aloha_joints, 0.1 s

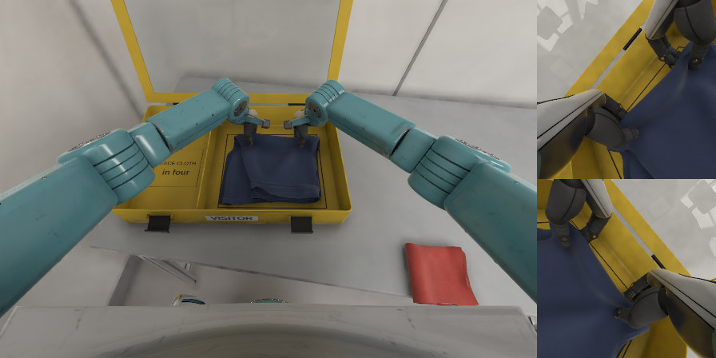R joints 63 11 -69 51 42 -58 33, 606 -100 37, -18 -3 -98, 97 16 -18, 4, tips 20 38 124, 22 57 125, 3 56 125. L joints 65 3 -70 42 42 -55 31, 613 58 37, -17 3 -98, -97 18 18, 2, tips 20 -39 123, 22 -58 126, 5 -55 125. Torso joints 362. Base. Head 0 58. Camera 119 0 603, 53 0 -85, 0 -100 0
[1.127, 0.048, -1.215, 0.725, 0.742, -0.962, 0.549, 0.02, 0.020, -0.039, 0.123, 0.022, -0.058, 0.126, 0.005, -0.055, 0.125, 1.092, 0.192, -1.200, 0.898, 0.740, -1.006, 0.579, 0.04, 0.020, 0.038, 0.124, 0.022, 0.057, 0.125, 0.003, 0.056, 0.125, 0.362, 0.000, 0.000, 0.000, -0.001, 1.012]

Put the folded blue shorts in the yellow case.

[1.127, 0.014, -1.210, 0.646, 0.747, -0.920, 0.518, 0.00, 0.020, -0.070, 0.108, 0.019, -0.034, 0.115, 0.005, -0.045, 0.120, 1.089, 0.167, -1.199, 0.840, 0.740, -0.972, 0.557, 0.00, 0.020, 0.070, 0.107, 0.019, 0.034, 0.114, 0.004, 0.046, 0.119, 0.362, 0.000, 0.000, 0.000, -0.001, 1.012]
